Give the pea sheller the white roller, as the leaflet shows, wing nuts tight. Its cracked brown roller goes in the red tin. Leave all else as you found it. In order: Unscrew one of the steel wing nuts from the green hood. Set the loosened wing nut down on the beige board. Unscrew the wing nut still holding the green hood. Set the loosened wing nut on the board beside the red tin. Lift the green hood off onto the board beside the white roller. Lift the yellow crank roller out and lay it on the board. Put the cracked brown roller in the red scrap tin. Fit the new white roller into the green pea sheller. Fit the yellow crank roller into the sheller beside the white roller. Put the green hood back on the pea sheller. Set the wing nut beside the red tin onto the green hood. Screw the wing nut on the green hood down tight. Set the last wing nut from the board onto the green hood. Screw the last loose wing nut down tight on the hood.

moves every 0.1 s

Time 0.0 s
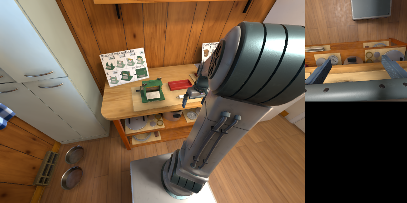C548 R561628355500600499402500481110e536522285

hold
B505500500
B517500500
B534500499
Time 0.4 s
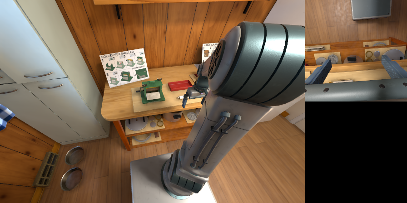C548 R561628355500600500402500481110e536522284

B548500499
B557500499
B559500499
B554500499
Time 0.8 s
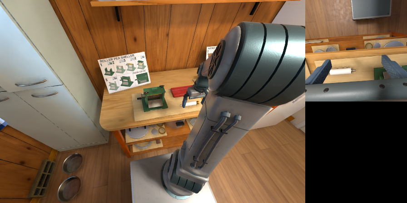C548 R561628355500600499402500481110e536522282

B543500499
B528500500
hold
hold
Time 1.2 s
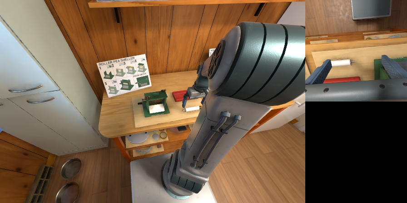C548 R561628354500600499402500481110e536522285

hold
hold
hold
hold
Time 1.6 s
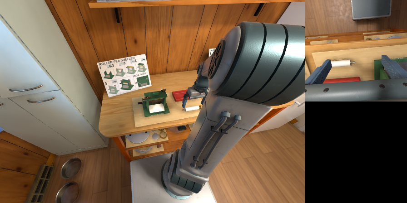C548 R561628355500600499402500481110e536522285

R487499505500500500460
R473498512500500500460
R459497519500500500460
R452497522500500500484
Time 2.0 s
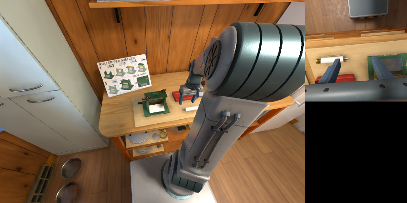C548 R550627360500600499402500481055e534522286

R448496524
R447496524
R448496523
R448497523
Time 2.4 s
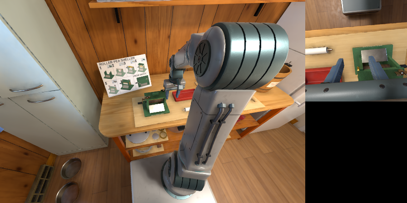C548 R529626370501600499402501481054e532523292

R447497524501500501500
R447496524
R448496523
R449496523
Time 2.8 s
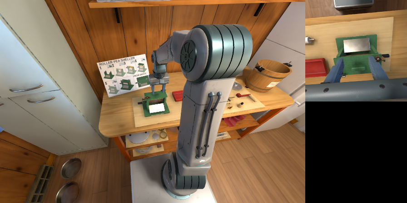C548 R508624379500600500402500481054e528526302

R455497520
R464498516
R480499508
R493499503
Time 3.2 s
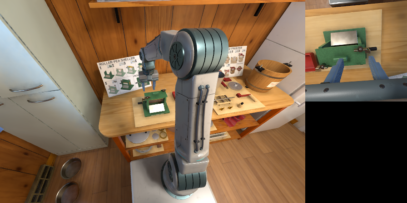C548 R496623385500600500402500481054e524529309

hold
R501500500
hold
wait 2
R501500500
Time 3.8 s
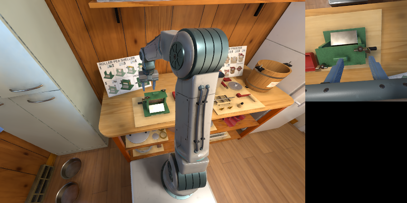C548 R496623385500600500402500481054e524529309

hold
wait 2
R496513498
R493527496500499500500
R491537496
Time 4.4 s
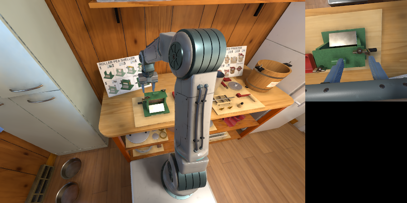C548 R494628384500600500402500481054e523530311

R493535497500499500500
R496529498
R499520499
R501510499
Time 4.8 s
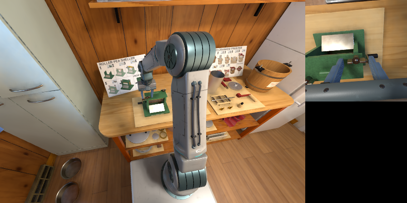C548 R493639383500600500402500480054e522533316

R501503500
R500500500
R500500500500500500460
R500500500500500500460
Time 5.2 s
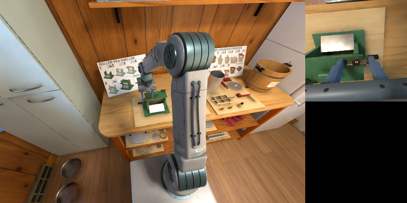C548 R493641383500600500402500480043e522533316

R500499500500500500460
R501499500500500500490
R501499500500496500490
R501499500500479500490
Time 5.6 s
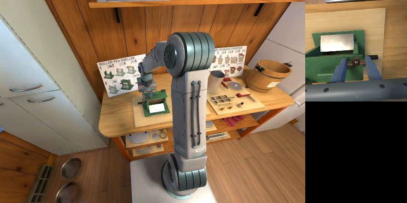C548 R493641383500600500403500476039e522533316

R501499500500460500500
R501499500500449500500
R500499500500450500500
R500499500500468500500
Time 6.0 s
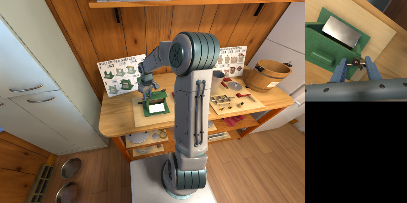C548 R493641383500600500432500426039e525534318

R500499500500487500500
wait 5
R500498500
hold
hold
R500498500500500500515
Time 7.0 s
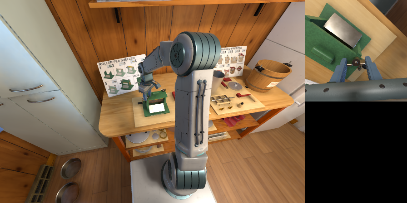C548 R493641383500600500441500419039e526534318

hold
hold
hold
R504499497
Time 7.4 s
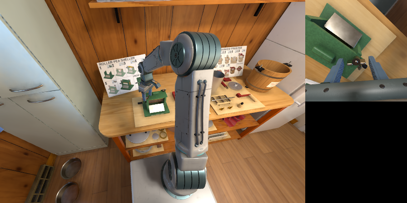C548 R493641383500600500441500419054e526534318

R510497492
R510494488
R503494487
R490496494500501500500
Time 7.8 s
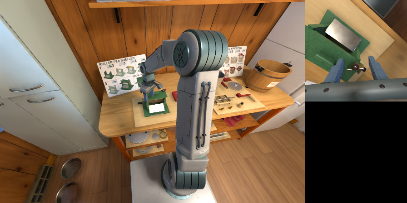C548 R495639380500600500441500419054e527531314

R477498506500504500500
R471499512500507500500
R469500510500508500500
R476500497500508500500
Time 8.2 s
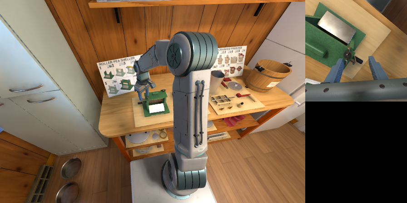C548 R486638382500600500435500424054e523533317

R485500482500508500500
R496500474500508501500
R508499476500508501500
R519499485500509500500
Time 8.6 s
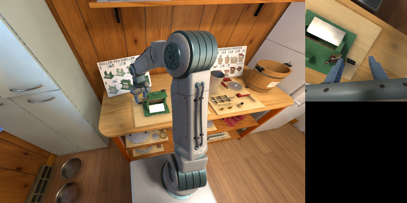C548 R483638375500600500427500432054e522531312

R523500491500509500500
R520500503500508500500
R516500520500508500500
R507500529499508500500
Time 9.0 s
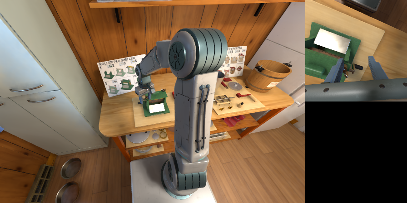C548 R490638376500600500420500440053e524530311

R494500529500508500500
R483500522500508500500
R476499517501508500500
R477499505500508500500
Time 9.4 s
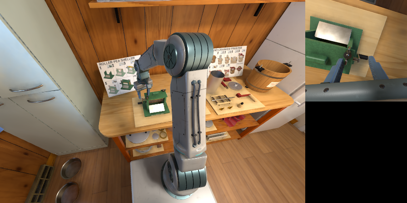C548 R486638385500600500413500450054e521534318

R478499488500508500500
R486500476500508500500
R499500474500508500500
R513500479500508500500
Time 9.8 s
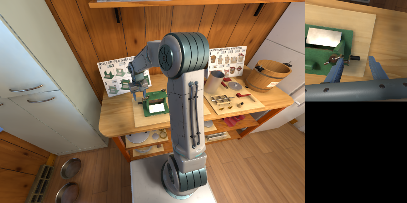C548 R480638380500600500409500459054e519532314

R519499485500508500500
R520499497500508500500
R522500513500508500500
R516500525500508500500e506507515
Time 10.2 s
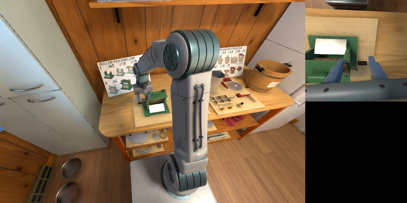C548 R488638377500600500404500470053e521530311

R504500529500509500500
R491500527500508500500
R484500524500508500500
R479500511500508500500
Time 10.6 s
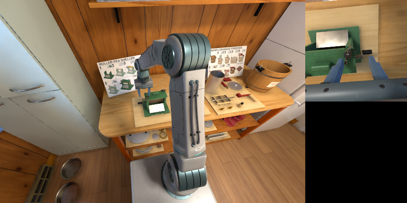C548 R488638386500600500402500480054e520535319

R476499495500508500500
R479500482500508500500
R491500476500508500500
R505500476500508500500
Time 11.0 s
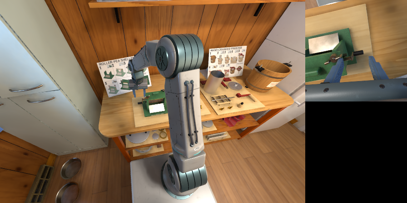C548 R480638383500600500400500493054e517534317

R512499479500508501500
R517499490500508501500
R525500505500508500500
R524500518500508499500
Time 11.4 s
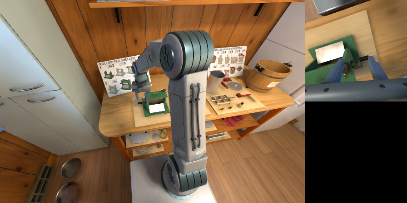C548 R486638379499600500400499504053e519531312

R514500526500508499500
R500500529500508500500
R493500528500508500500
R485500518500508500500
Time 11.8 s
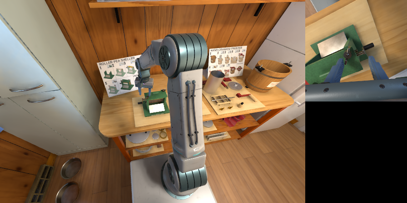C548 R488638389500600500401500516054e518535319

R475499503500508500500
R474499490500508500500
R484499480501508501500
R497500476501508501500
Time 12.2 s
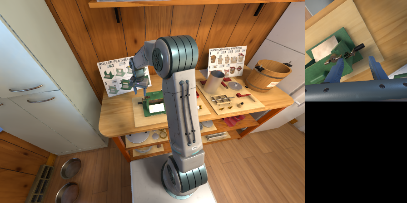C548 R480638387500600500404500527054e515535318

R505500476500508500500
R513500484499508500500
R524500496499508500500
R529501501500507500500
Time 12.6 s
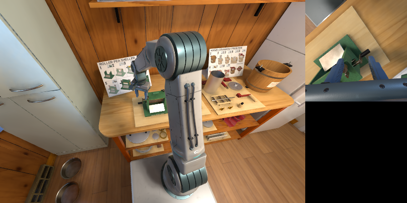C548 R485638381500600500407500537053e517532313

R525503500
R515505501
R509505507
R506505509
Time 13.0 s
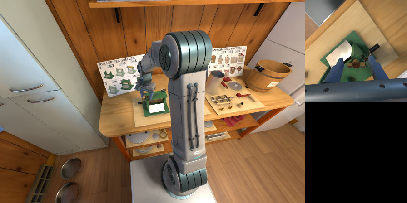C548 R492639382500600500408500540054e519532313

hold
hold
hold
hold
hold
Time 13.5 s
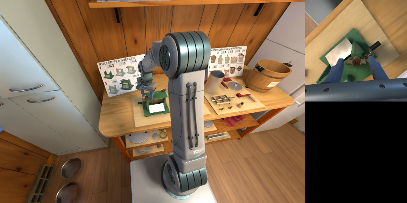C548 R493640383500600500408500540054e519532314

hold
hold
R500501501
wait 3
R500500499500500500460
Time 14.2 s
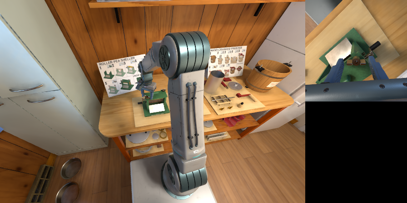C548 R493640383500600500408500540054e518532315

R500500499500500500460
R500499500500500500460
R500499500500500500490
R500499500500497500490
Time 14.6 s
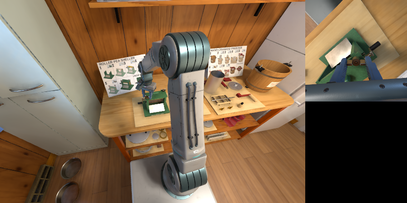C548 R493640383500600500408500540039e518532315

R500499500500478500490
R500499500500458500500
R500499500500448500500
R500499500500449500500
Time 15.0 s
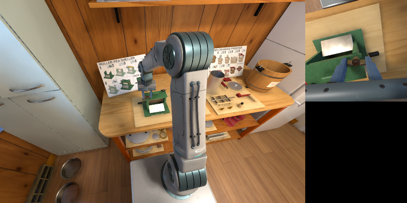C548 R493640383500600500401500486039e521533316

R500499500500453500500
R500499500501460500500
R500498500500476500500
R500497500500491500500
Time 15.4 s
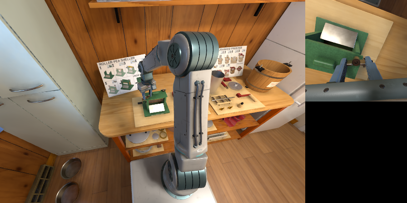C548 R492639383500600500418499443039e524533316

R500497500
hold
R501499500500500500500
R501500500
hold
R500492499500501500500
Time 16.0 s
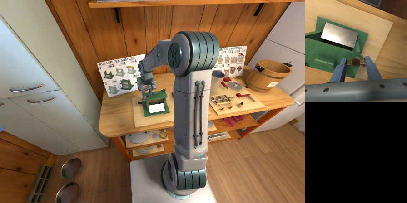C548 R493639383500600500418500443039e524533316

R499478498500502500500
R499477488500506500500
R497493473500511500500
R496517464500514500500
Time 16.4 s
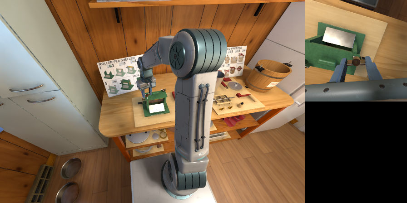C548 R492633379500600500413500450039e524529310

R496536467500513500500
R498549474499512500500
R498555480499512500500
R499556485500512500500
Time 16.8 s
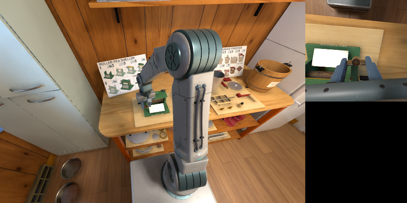C548 R491648368500600500407500464039e521531311

R498557489500511500500
R499553494500509500500e486521533
R500546497500506500500e487521530
R501533499501504500500e490517522
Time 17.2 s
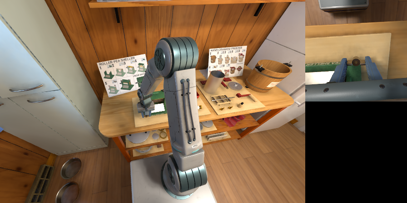C548 R490672364500600499402500479039e515539324

R500522499
R500512500
hold
hold
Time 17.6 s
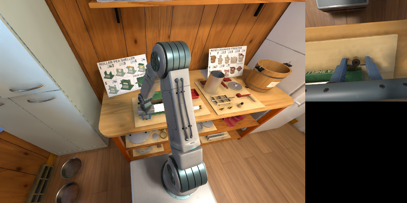C548 R490678364500600500402500480039e513542328

R500500500
hold
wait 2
R500500500500500500515
hold
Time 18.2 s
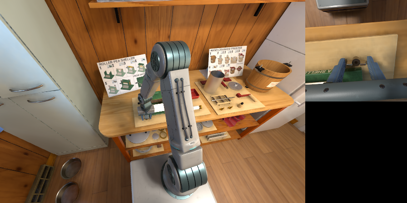C548 R490678364500600500402500480054e513542328

hold
hold
R500499500
R500490500
R501477500
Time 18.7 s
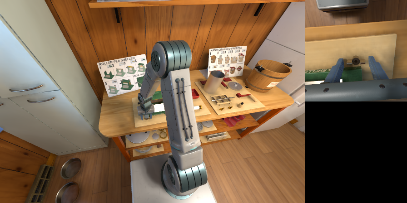C548 R490677364500600500402500480054e514541327

R502462502
R504452504
R507447508
R511448512
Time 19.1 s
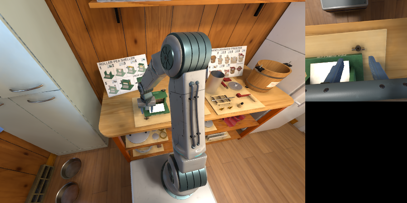C548 R492659365500600501402500480054e520533316

R515451519
R519455524
R523461529
R527467533
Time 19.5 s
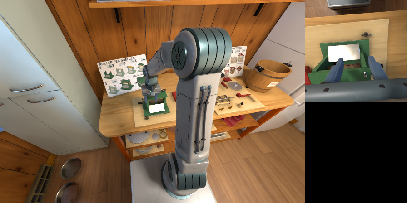C548 R500639376500600500402500480054e525529309

R530474537
R532480539
R534487541
R534492542
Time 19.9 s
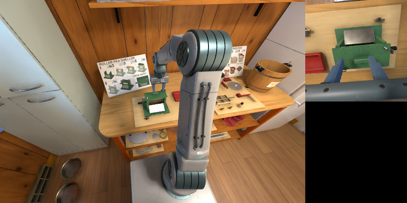C548 R513631392500600500402500480054e529531314

R530499537
R524504529
R515505517
R506502507
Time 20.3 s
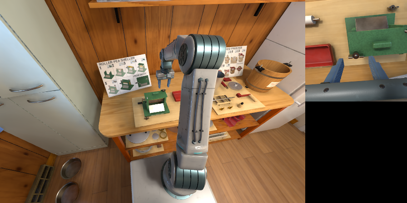C548 R522632402500600500402500480054e532536322

hold
hold
R500500500
R500504500
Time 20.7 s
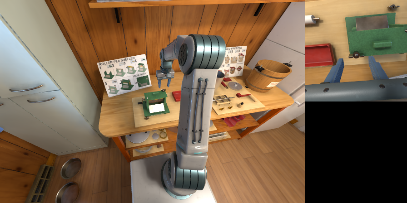C548 R522632402500600500402500480054e532536323

R500514499
R499523499
R500523500
R500516500
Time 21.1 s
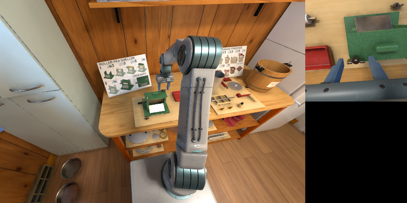C548 R522640402500600500402500480054e532538325

R500508500
hold
R500500500
R500499500500499500460
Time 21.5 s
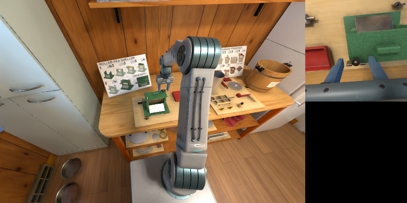C548 R522641402500600500402500480054e532539326

R500500500500499500460
R500500500500500500490
R500500500500500500490
R500500500500492500490
R500500500500473500500
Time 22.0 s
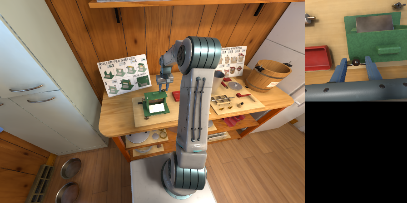C548 R522641402500600500403500477039e533539326

R500500500500455500500
R500500500500448500500
R500500500500455500500
R500500500500474500500
